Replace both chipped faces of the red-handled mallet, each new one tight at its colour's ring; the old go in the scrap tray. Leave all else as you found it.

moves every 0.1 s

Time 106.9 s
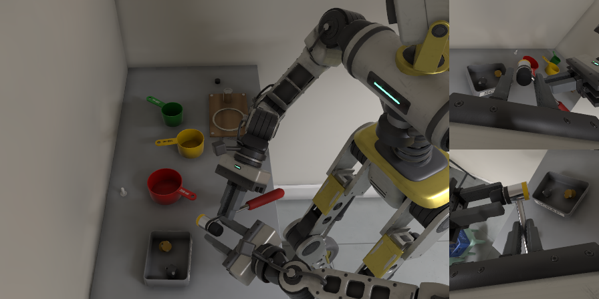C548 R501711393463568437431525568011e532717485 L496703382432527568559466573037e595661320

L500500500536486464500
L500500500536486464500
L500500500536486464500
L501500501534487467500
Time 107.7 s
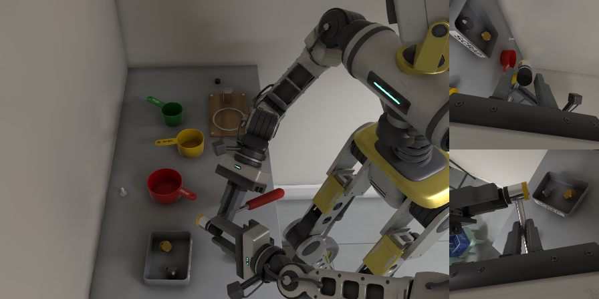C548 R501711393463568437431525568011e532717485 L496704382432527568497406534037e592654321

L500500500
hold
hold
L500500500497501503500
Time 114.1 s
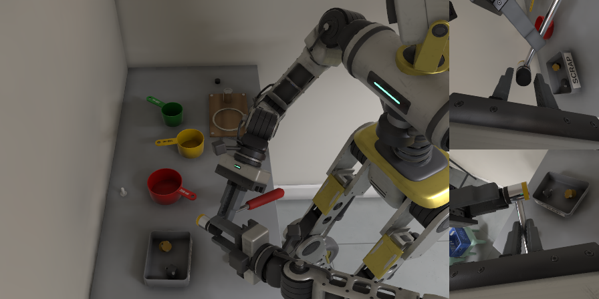C548 R501711393463568436431526568011e532717486 L496704383432527568513596475037e600675321

L500500500536486464500
L500500500536485464500
L500500500536485464500
L500500500536486464500
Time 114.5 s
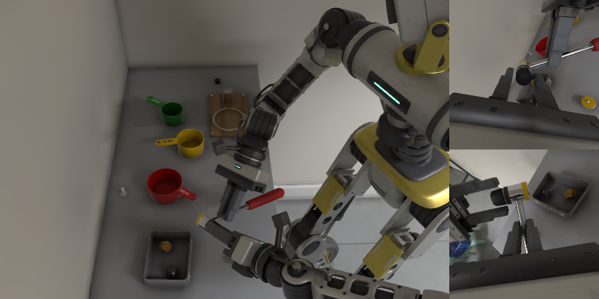C548 R501711393463568436431526568011e532717486 L496704383432527568561572532037e598669320

L500499500536486464500
L500499500537486464500
L500500501537486464500
L500500501536486464500
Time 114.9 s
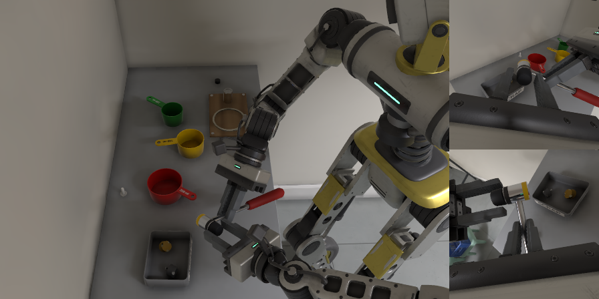C548 R501711393463568436431526568011e532717486 L496704383432527568572504570037e596664320

L500500500536486464500
L500500500536485464500
L500500500536485464500
L501500500536486464500
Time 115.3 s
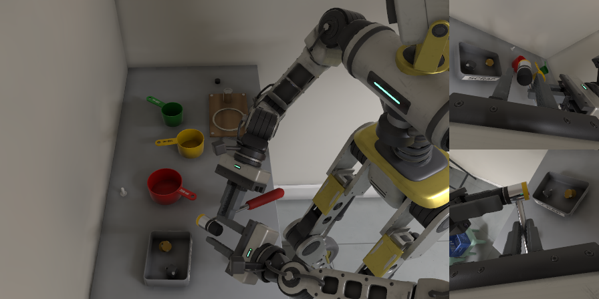C548 R501711393463568436431526568011e532717486 L496704383432527568538433564037e594658320

L501500500536486464500
L500499500534487466500
L500499500521492479500
L500500500507497493500
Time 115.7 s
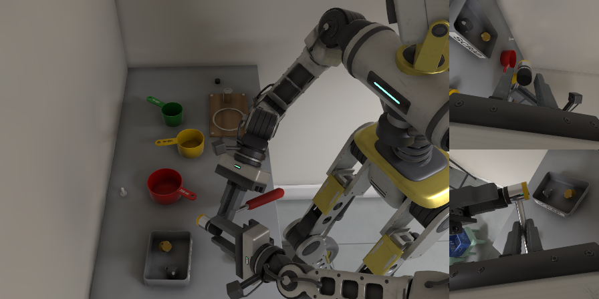C548 R501711393463568436431526568011e532717486 L496703382432528568497406535037e591653321

hold
L500500500500500500463
hold
hold
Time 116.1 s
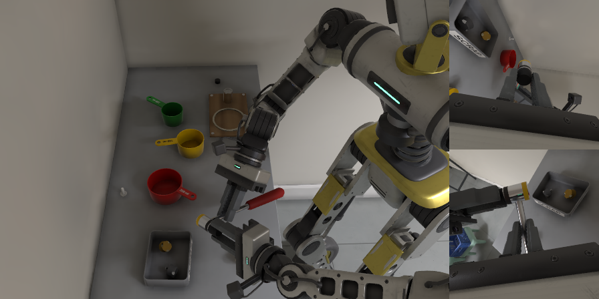C548 R501711393463568436431526568011e532717486 L496704383432527568497406534024e591653321

hold
L500500500497501503500
L500500500485506516500
L500500500471512529500
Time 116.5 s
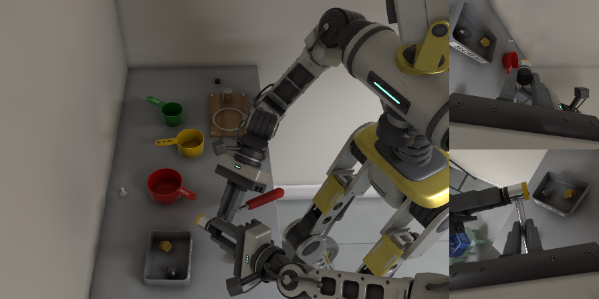C548 R501711393463568437431526568011e532717486 L496704383432527568514414548024e592655321

L500500500465514535500
L500500500464515536500
L501500500464515536500
L500500500464515536500
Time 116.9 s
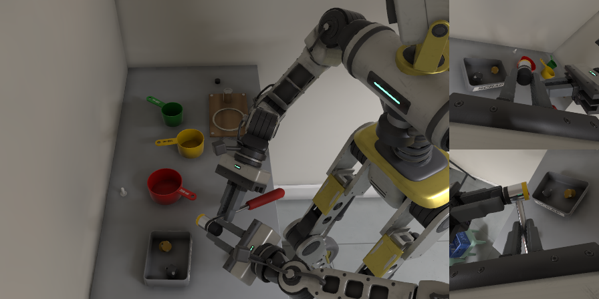C548 R501711393462568437432526568011e532717485 L496704383432527568561471574024e595660320

L501500501464515536500
L501500501463516536500
L501500501463516536500
L501500501464516535500
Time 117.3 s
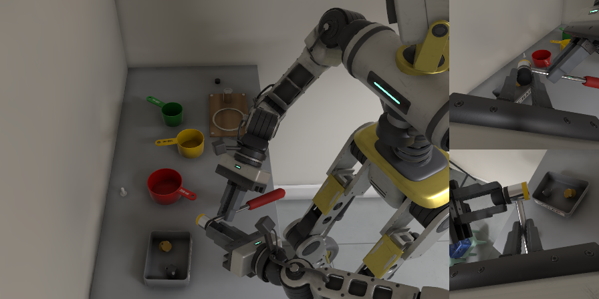C548 R501711393463568437432527568011e532717485 L495704383431527567570546554024e597666320

L501500500464516535500
L501500500463516535500
L501501501463516535500
L501501501463516535500
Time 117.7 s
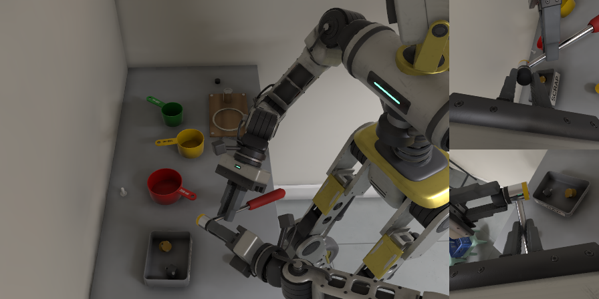C548 R501711393463568436432527568011e532717486 L495704383432527568537593501024e599671320

L501501500463515535500
L500500500463515535500
L500500500463515536500
L500501500463515536500
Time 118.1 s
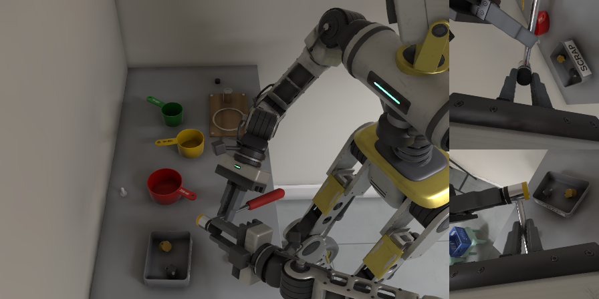C548 R501711393463568436431526568011e532717486 L495703383432527568479582447024e600677322

L500501500463515536500
L500501500463515535500
L500501500463514535500
L501501500463514536500
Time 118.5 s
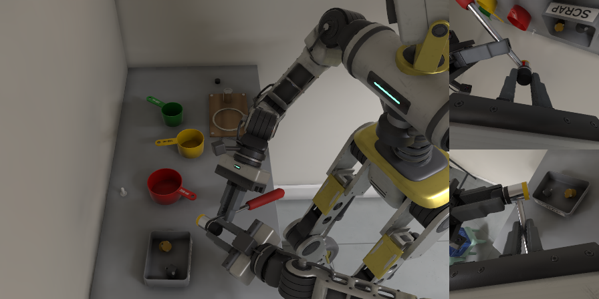C548 R501712393463568436431526568011e532717486 L496704383432527568435521427024e602684324

L501500500463515536500
L500500501464515536500
L500501501464515536500
L500501500463515536500e501509505
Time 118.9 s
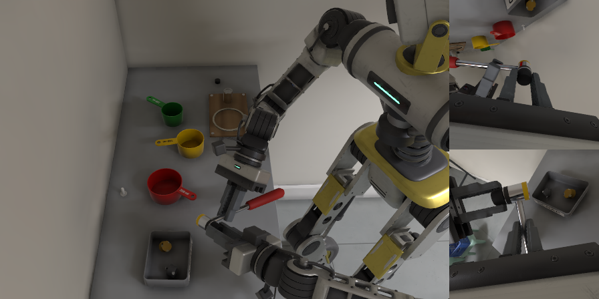C548 R501712393463568437431526568011e532717486 L495704383432527568430447452024e603689326

L500500500463515536500
L500500500464515536500
L500500500464515536500
L500500500463515536500
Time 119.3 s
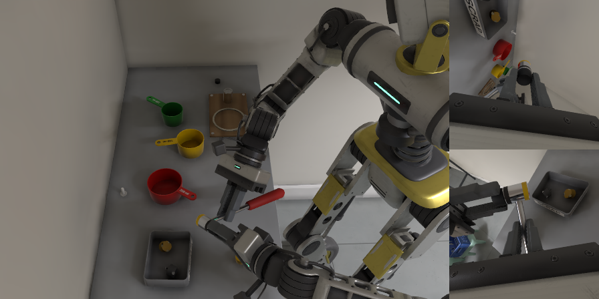C548 R501711393463568437431526568011e532717485 L495704383432527568469405506024e603694329

L500500500463515536500
L501501500466514534500
L501500500479509521500
L500500500492503507500
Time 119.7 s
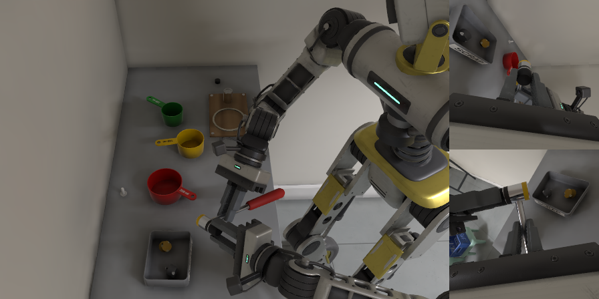C548 R501711393463568437431526568011e532717485 L496704383432527568510411545024e603697331

hold
hold
L500500500500501500513
hold
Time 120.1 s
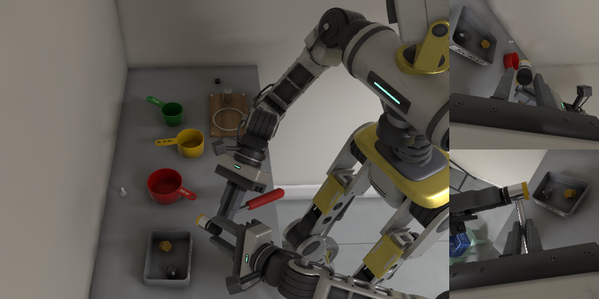C548 R501711393463568436431526568011e532717486 L495704383432527568511412546037e603697331

hold
hold
L500500501503499497500
L500500501516493485500e500494495
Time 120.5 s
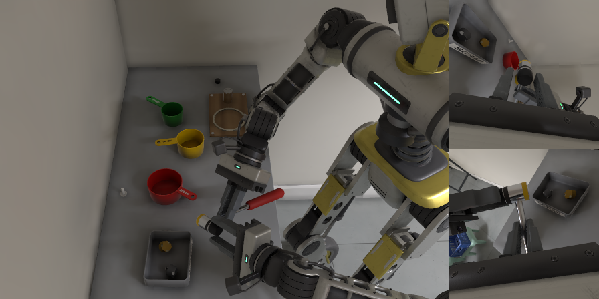C548 R501711393463568436431526568011e532717486 L495704383432527568506409542037e603697331

L500500500529488471500
L501499499535486465500
L500500499536485464500
L500500500537485464500
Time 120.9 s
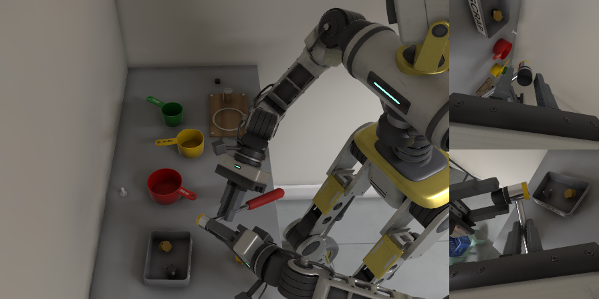C548 R501711393463568436431526568011e532717486 L495704383432527568453412489037e603693328

L500500500537485464500
L501500500537486464500
L500499500537486464500
L500500500536486463500
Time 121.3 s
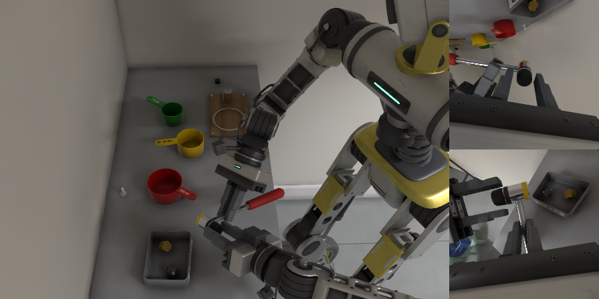C548 R501711393463568436431526568011e532717486 L495704383432527568427468440037e603689326

L500500500536485463500e498485493
L500500500536485464500
L500500500537485464500
L500500500537485464500
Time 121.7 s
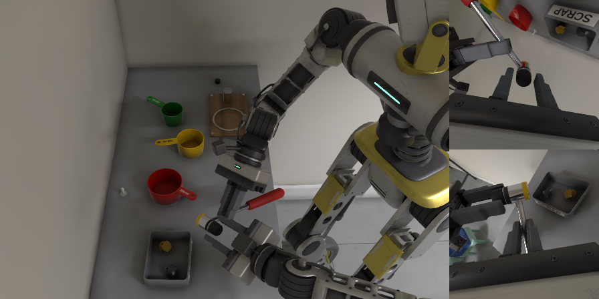C548 R501711393463568436431526568011e532717486 L495704383432527568446544428037e602684324

L500500500536486464500
L501500500536486464500
L500499500536485463500e496481494
L500499500536485464500
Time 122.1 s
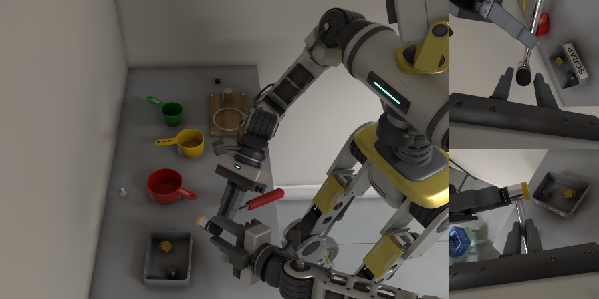C548 R501711393463568436431526568011e532717486 L495703383432528568498592461037e600677322

L500500500537485464500
L501500500537486464500
L500500500536486464500
L500500500536485464500
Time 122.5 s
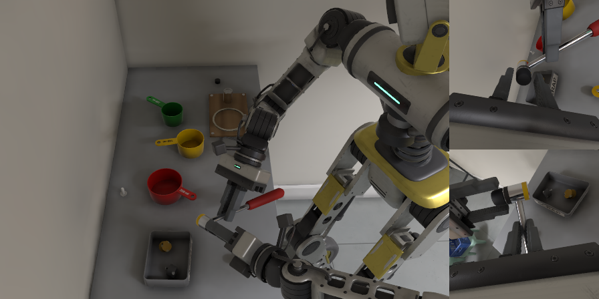C548 R501711393463568436431526568011e532717486 L495704383432527568552583518037e599672320

L500500500536485464500
L500500500536486464500
L500500500536486464500
L500500501537486464500
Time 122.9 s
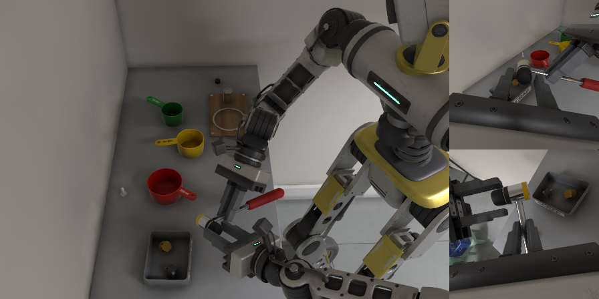C548 R501711393463568436431526568011e532717486 L496704383432527568573523564037e597666320

L500499501537486464500
L500499500536486464500
L500500500536485464500
L500500500536485464500
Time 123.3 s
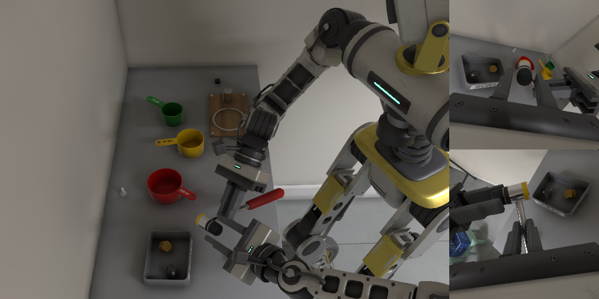C548 R501711393463568436431526568011e532717486 L495704383432527568549448570037e595661320

L500500500536486464500
L500500500536486464500
L500500500534487466500
L501500500521492479500
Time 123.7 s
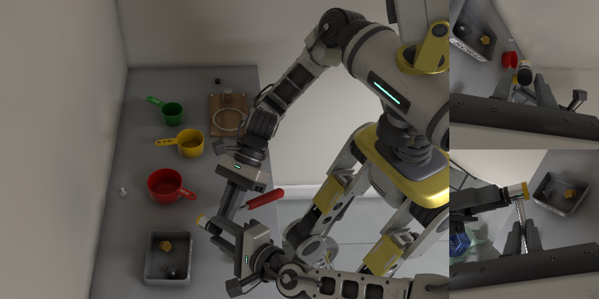C548 R501711393463568436431526568011e532717486 L495704383432527568500407537037e592655321

L500500500507497493500
hold
L500500500500500500463
hold
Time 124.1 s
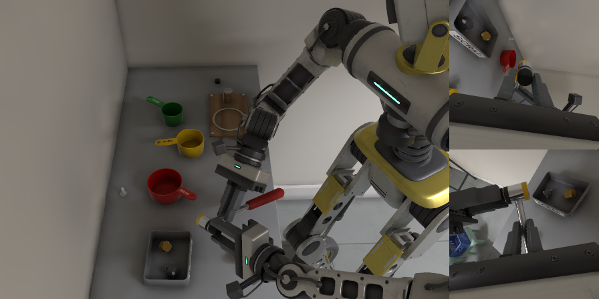C548 R501711393463568436431526568011e532717486 L495704383432527568496406534024e592655321

hold
L500500500
L500500500497501503500
L500500500485506515500
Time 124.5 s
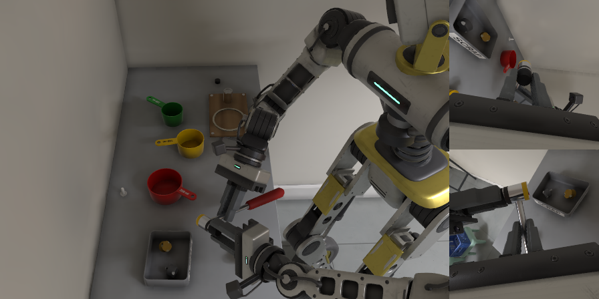C548 R501711393463568436431526568011e532717486 L495704383432527568502408538024e592655321

L500500500471511529500
L501500500465514535500
L501500500464515535500
L500500500464515535500
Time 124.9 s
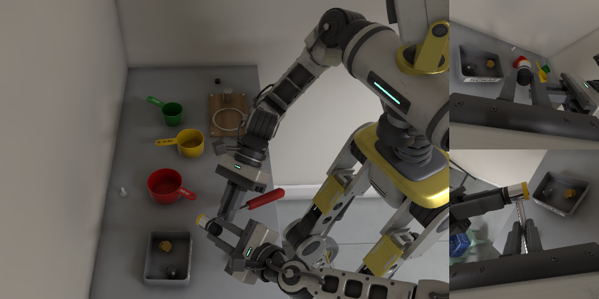C548 R501711393463568437431526568011e532717486 L495704383432528568551452571024e594660320

R500499500500500500500 L500500500465515535500
L501500500465515535500
L501500500464515536500
L501500501464515536500
